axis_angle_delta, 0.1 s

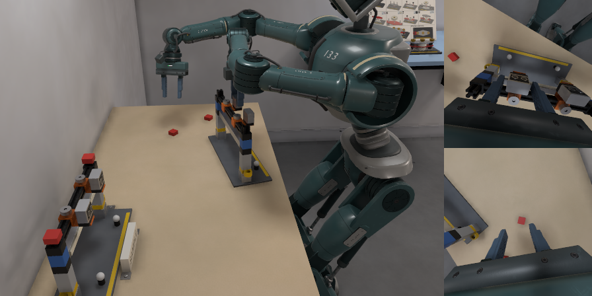R 583 -294 166, 6 25 -97, 97 -25 0, 46. L 351 -162 196, 0 0 -100, -22 98 0, 56. Base. Camera 473 1076 734, -5 -86 -51, -100 6 -1

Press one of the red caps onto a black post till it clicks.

right position: -0.2 -0.6 -6.0; rotation: 0.00 0.00 -1.00 16.5
left position: 0.0 0.0 0.0; rotation: 0.72 -0.70 0.06 0.1
base: 0.0 0.0 0.0
